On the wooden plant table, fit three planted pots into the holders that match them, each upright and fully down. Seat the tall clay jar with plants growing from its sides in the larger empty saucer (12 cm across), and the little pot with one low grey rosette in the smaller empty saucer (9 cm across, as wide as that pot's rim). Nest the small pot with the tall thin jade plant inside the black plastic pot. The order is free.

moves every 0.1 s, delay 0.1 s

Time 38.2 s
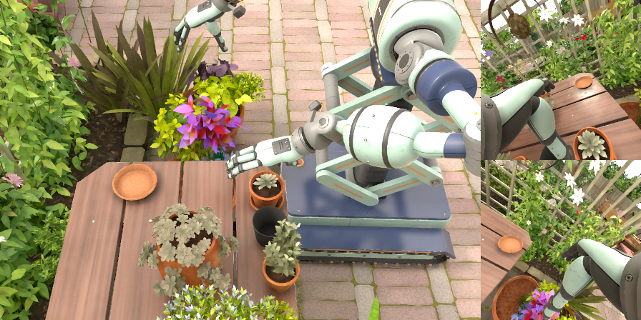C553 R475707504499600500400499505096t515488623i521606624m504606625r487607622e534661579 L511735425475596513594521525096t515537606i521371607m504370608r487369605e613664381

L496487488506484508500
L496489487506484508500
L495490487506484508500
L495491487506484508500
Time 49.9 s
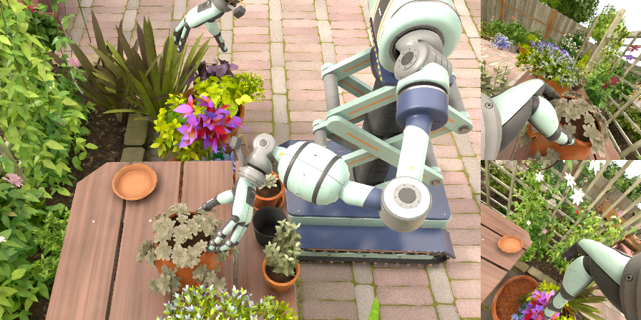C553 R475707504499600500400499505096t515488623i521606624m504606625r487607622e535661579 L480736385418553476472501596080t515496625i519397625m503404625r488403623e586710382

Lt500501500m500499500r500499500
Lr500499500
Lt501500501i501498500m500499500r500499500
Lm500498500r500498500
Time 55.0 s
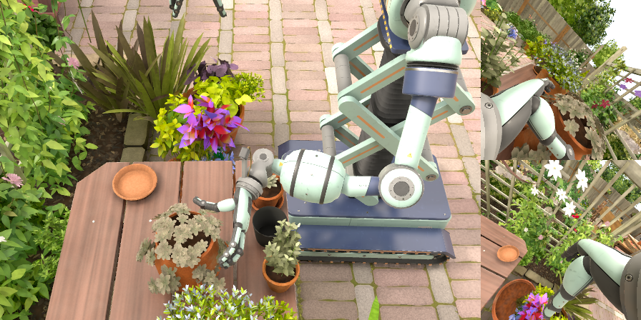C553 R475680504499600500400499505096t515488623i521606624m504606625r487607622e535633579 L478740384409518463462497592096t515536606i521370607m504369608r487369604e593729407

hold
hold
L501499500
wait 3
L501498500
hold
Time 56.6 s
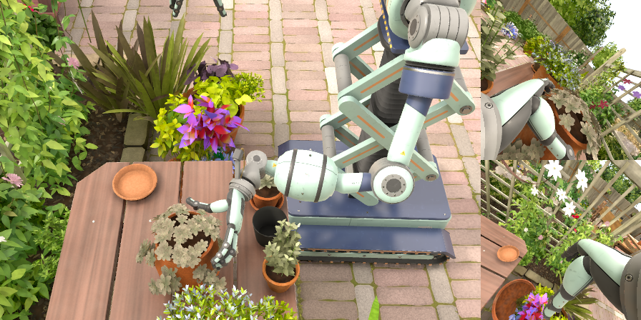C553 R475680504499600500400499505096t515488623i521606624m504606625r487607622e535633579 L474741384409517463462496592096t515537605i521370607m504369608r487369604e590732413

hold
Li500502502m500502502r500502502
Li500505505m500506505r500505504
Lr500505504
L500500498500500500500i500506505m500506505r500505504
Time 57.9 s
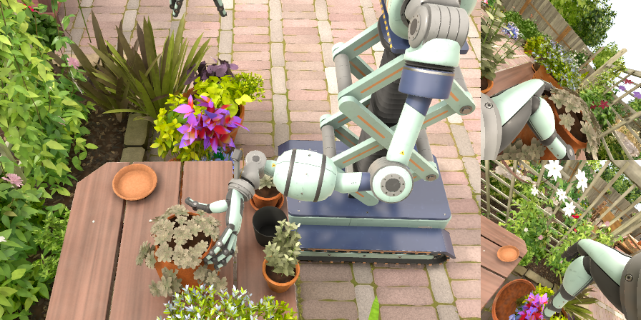C553 R475680504499600500400499505096t515488623i521606624m504606625r487607622e535633579 L474741384409517462461496592096t516537605i521385619m504385621r488371606e590732413

Lt499495504i500505502m500502500
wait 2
Lt500499501i500502501m500501501
Lt500501499i500500499m500500501
Li500499499m500499499r500499499
Lt500501499i500499499
Li500499499m500499498
Li500498499m500498499
Li500495496m500495496
Lt499500500i500490492m500491493
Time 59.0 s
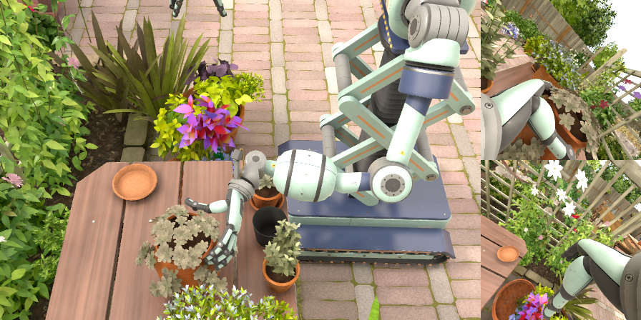C553 R475680504499600500400499505096t515488623i521606624m504606625r487607622e535633579 L474741384409517463461496592096t516536606i521383617m504383619r488370605e590732413

Li500488491m500491492r500499500
Li500491493m500491492
Lt499500500m500494495
hold
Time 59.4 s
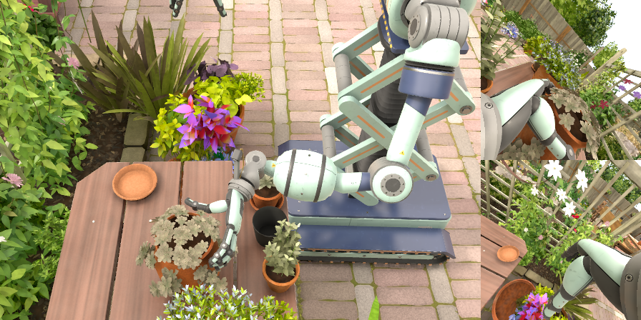C553 R475680504499600500400499505096t515488623i521606624m504606625r487607622e535633579 L474741384409517463462496592096t516536606i521371608m504372610r488369604e590732413

L501500500500500499500
L501500501501502498500t499500500e494502505
L501499501501505496500e498504505
L502498502502508494500e502504504
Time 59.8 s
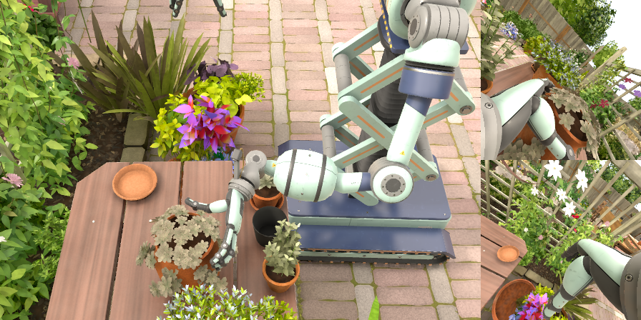C553 R475680504499600500400499505096t515488623i521606624m504606625r487607622e535633579 L474741384408520465464496593096t515536606i521371607m504370608r488369604e591733413

L503497502503508494500e502503504
L503498502502506495500
L502499502501504497500e495502504
hold
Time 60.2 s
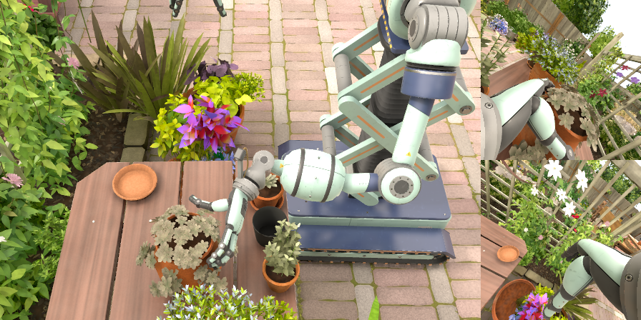C553 R475680504499600500400499505096t515488623i521606624m504606625r487607622e535633579 L474741385407528475473496596096t515536606i521370607m504370608r488369605e595733413

hold
hold
hold
L501498498e490502507
L500498496501499500500t500498502i500502502m500502502r500503502e489504509
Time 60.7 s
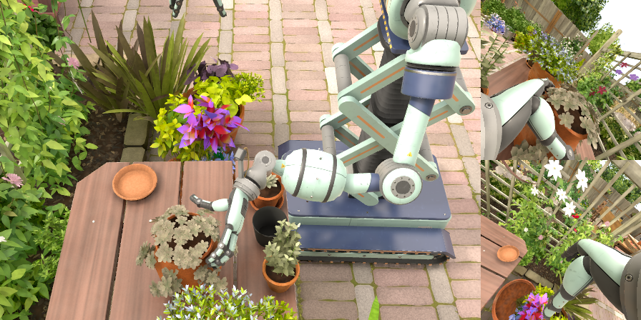C553 R475680504499600500400499505096t515488623i521606624m504606625r487607622e535633579 L474741385407529476474496596096t515536606i521370607m504370608r488369605e595734414

Lt500495505i500505504m500505504r500506505e489503508
Lr500506505
Lt500496504i500505504m500505504r500506505
L501499500t500497503i500504504m500504504r499507505
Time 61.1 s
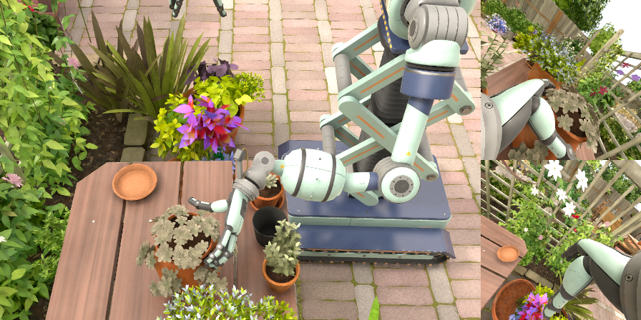C553 R475680504499600500400499505096t515488623i521606624m504606625r487607622e535633579 L474740384408529475473495596096t515532611i521375611m504374612r488372608e594735415

Li500504504m500504504r499507505
Lt501497502i500505504m500505504r499507505
Lt500497501i500506504m500506504r499507505
Lt500497501i500507504m500506503r499508505
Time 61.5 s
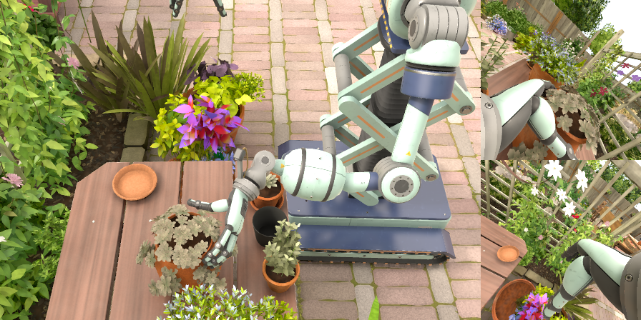C553 R475680504499600500400499505096t515488623i521606624m504606625r487607622e535633579 L474740384408529475472496596096t515529614i521380615m504380617r488375611e594735415

Lt500498501i500501500m500505503r499508505
Lm500505503r499508505
Lt500499501m500499500r499508505
Lt500497502r499504502
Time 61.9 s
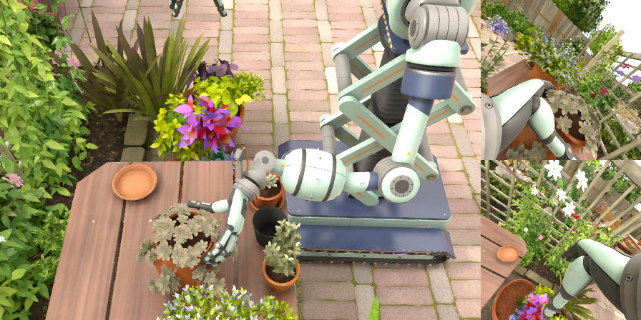C553 R475680504499600500400499505096t515488623i521606624m504606625r487607622e535633579 L474740384408530474472496596096t515526615i521382616m504384620r488378613e594735415

Lt500496503
Lt500495503i500499500
hold
Lt500497502
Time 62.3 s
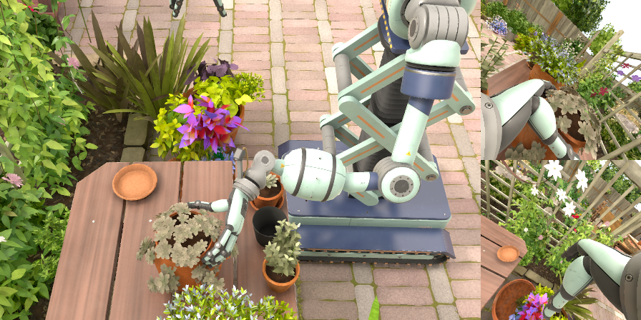C553 R475680504499600500400499505096t515488623i521606624m504606625r487607622e535633579 L474740384408530475472496596096t515522618i521381616m504382619r489378613e594734415

Lt500498501
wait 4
Lt500499500i500505502m500503501r499504502
Lt500497501r499505502
hold
Lr499504502
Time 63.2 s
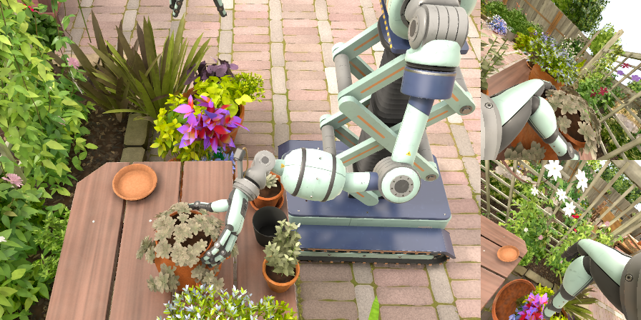C553 R475680504499600500400499505096t515488623i521606624m504606625r487607622e535633579 L474740384408529475472496596096t515518619i521383617m504384620r489379613e594734415

Li500502501r499503501
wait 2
Li500501501r499501501
Li500499500m500499500r500500501
Lt499501499i500499499r500499500
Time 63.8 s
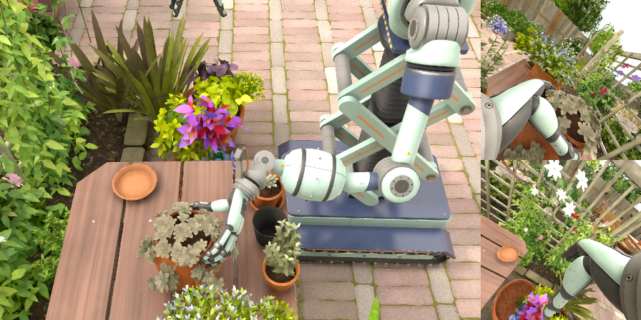C553 R475680504499600500400499505096t515488623i521606624m504606625r487607622e535633579 L474740384408529475472496596096t515517620i521383617m504385620r489379613e594734415

Lt500502499i500499499m500499499r500499499
Lt497502499i500499499m500499499r500499499
Lt499503499i500498499m500498499r500499498
Lt500506497i500495496m500494495r500496496
Lt501511493i500491493m500489491r499496496
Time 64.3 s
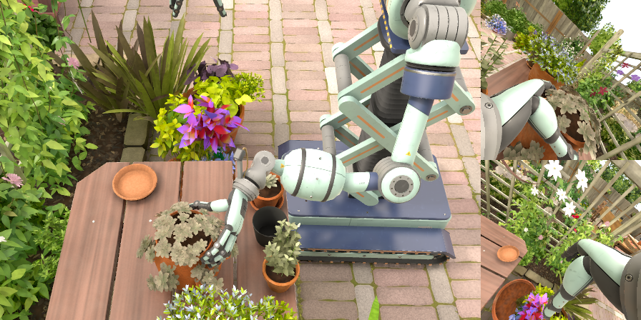C553 R475680504499600500400499505096t515488623i521606624m504606625r487607622e535633579 L474740385408529475473496596096t513519619i521381616m504383619r489377611e594734415

Lt501514489i500491492m500485487r499491492
Lt499512490i500493495m500491493r499494495
Lt500507492i500496497r499497497
Lt500505494
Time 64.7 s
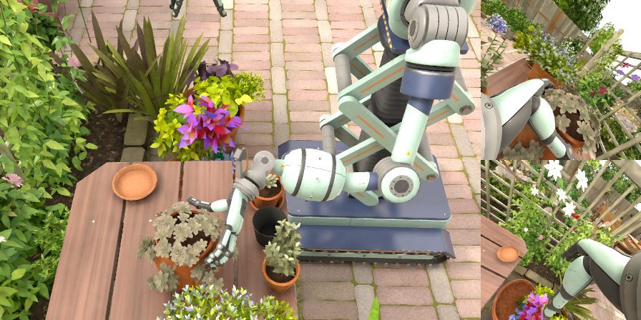C553 R475680504499600500400499505096t515488623i521606624m504606625r487607622e535633579 L474740385408529476473495596096t514535608i521371608m504369607r488369604e594734415

L502500500500501499500m500501501
L502499500500502498500
L503499499500503497500t501501499
L504499499501505494500t501500501
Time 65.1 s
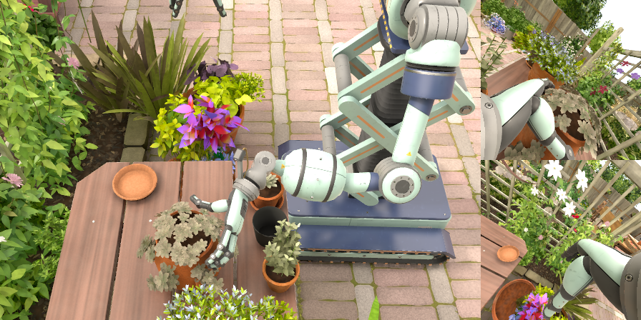C553 R475680504499600500400499505096t515488623i521606624m504606625r487607622e535633579 L474740385408531477475496597096t514537605i521370607m504370608r487369604e595734413

L505498499502507492500
L505498499502508492500t500499501
L504499499501506493500
L503499500501504495500
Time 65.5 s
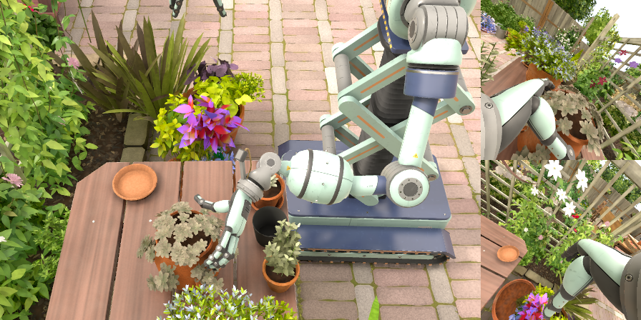C553 R475680504499600500400499505096t515488623i521606624m504606625r487607622e535633579 L475741385410542487484496599096t515537606i521370607m504370608r487369604e598730407

hold
L502499500500501499500
hold
hold
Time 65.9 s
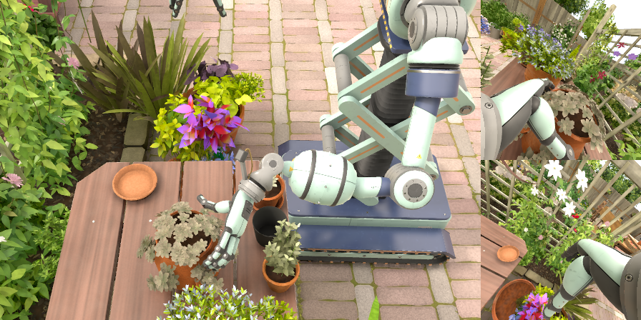C553 R475680504499600500400499505096t515488623i521606624m504606625r487607622e535633579 L476741385411545490487496599096t515536606i521370607m504370608r487369604e598729406

L502499500t500497504i500504504m500503503r500503503
Lt500495506i500506505m500505505r500505505
Lt500496505i500506505
L502499500t500497503i500507505m500506504r500505504
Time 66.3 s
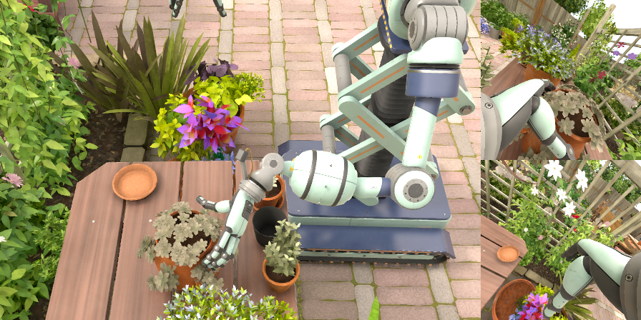C553 R475680504499600500400499505096t515488623i521606624m504606625r487607622e535633579 L476741385411545490487496599096t515532611i521375612m504374612r488373608e599729406

Lt500497502i500506504m500506504r500506504
Lt500497502i500505504m500506504r500505504
Lt500497502i500504504m500505504r500505504
Lt500497502i500504504m500505504r500504503
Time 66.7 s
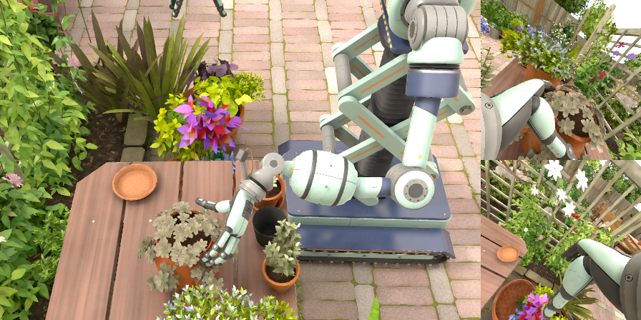C553 R475680504499600500400499505096t515488623i521606624m504606625r487607622e535633579 L476740385411545490487496599096t515529614i521381616m504380617r488379613e599729406

Lt500497501i500502501m500505503r500505504
Lt500497502m500505503r500505503
Lt500496502m500505503r500506503
Lt500496503m500504503r500507504
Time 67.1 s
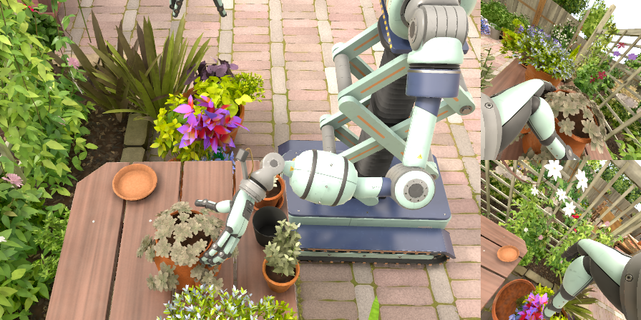C553 R475680504499600500400499505096t515488623i521606624m504606625r487607622e535633579 L476740385411545489486497599096t515525616i521382617m504386621r488383616e599729406

Lt500495503m499500500
Lt500496502m500499499r500506503
L500500500t500496502m500499499r499508504
hold
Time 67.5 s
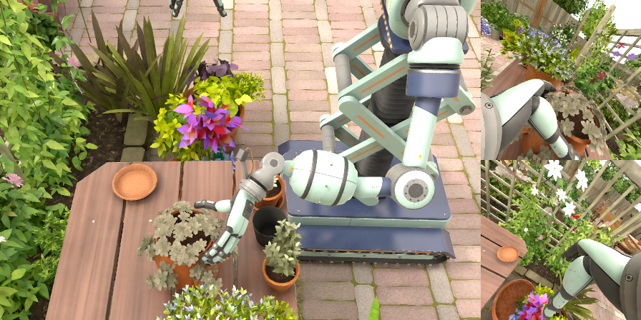C553 R475680504499600500400499505096t515488623i521606624m504606625r487607622e535633579 L476740385411545489486497599096t515519619i521383617m504386621r488386618e599729406

Lr499508503
Lt500498501r500503501
Lt500496502r500501500
Lt500496502
Lt500497502
